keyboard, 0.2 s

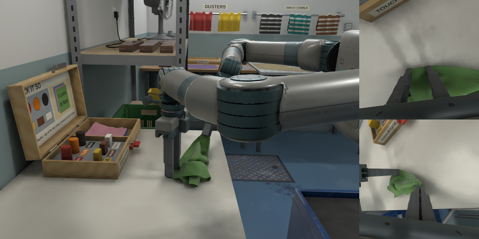R 96 357 958, -34 76 -55, 41 65 64, 2. L -15 410 798, 0 100 0, 36 0 93, 39. Base. Camera 426, 0 31 95, 100 -1 0

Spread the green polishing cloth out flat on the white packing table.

R> a1 L> a6
